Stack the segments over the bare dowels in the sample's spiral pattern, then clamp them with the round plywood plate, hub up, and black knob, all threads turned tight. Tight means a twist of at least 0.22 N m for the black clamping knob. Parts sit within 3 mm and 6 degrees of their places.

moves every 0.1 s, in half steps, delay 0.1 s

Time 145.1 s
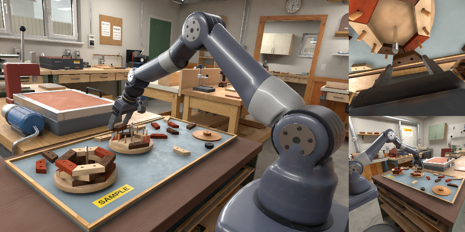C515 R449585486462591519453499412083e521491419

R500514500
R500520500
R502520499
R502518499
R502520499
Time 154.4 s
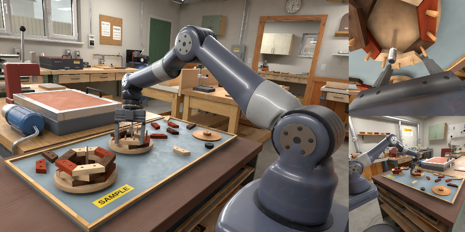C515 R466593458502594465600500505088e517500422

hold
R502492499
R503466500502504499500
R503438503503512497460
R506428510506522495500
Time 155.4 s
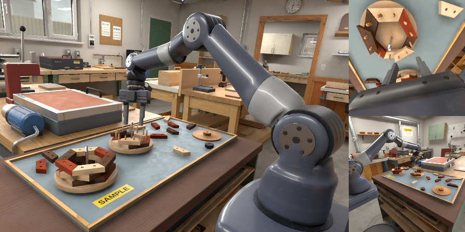C515 R470573466501596473596491472050e523492421

R532490560509536492500
R532498560509536492500
R532506560510534494500
R532510560510534494500
R530516559510536494500
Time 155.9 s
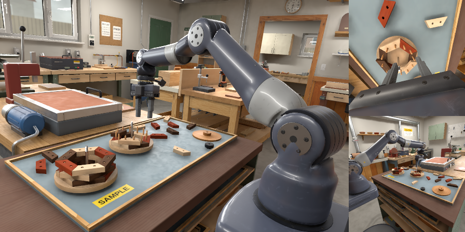C515 R479573484501598482578488439050e526496428

R530522556509536495500
R529526554509536495500
R529532554510536496500
R525538550509536498500
R524542545509536498500
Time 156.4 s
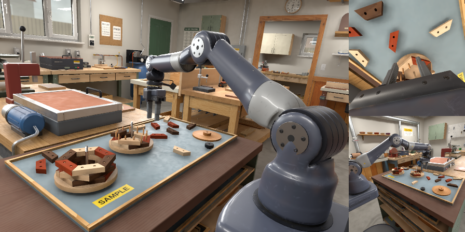C515 R486580498500599489555491417050e529504435

R520548541510536499500
R519550534510536499500
R515556526510536499500
R509558519510534499500
R505548509507526499500
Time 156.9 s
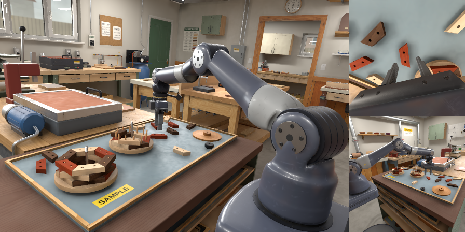C515 R491595508500600498523498403050e530512439

R504538502503516500500
R502524499
R502514499
hold
R500500500
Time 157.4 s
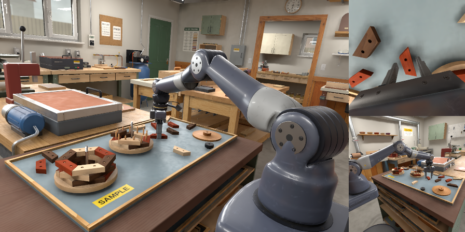C515 R492603509500600499513500401050e530514440

hold
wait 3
R500498497
hold
R500498497
hold
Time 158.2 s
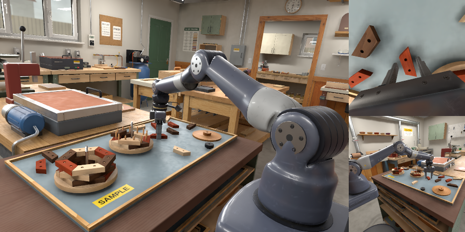C515 R491603509500600500513500401050e530515439

hold
R499496496500500500488
R499496493500500500460
R500496494500500500460
R502498499500500500460
R502500499
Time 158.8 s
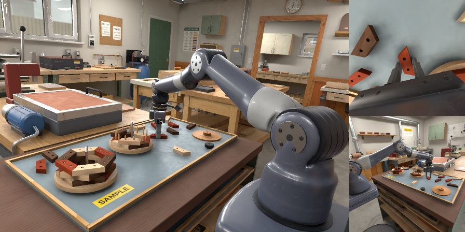C515 R491602508500600500513500401027e529514439

hold
hold
R500494497500502500500
R499468496500512500500
R495436491501522502500
R486422481501530502500
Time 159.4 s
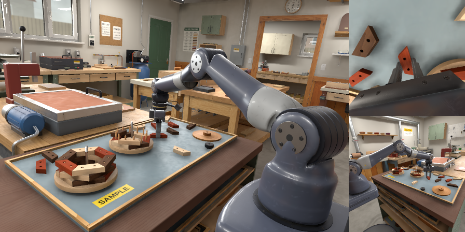C515 R490596507500600500504500400027e530509438

R475422471500536500500
R465432464499538498500
R459440456500538500500
R455450449500538500500
R451456444500536500500
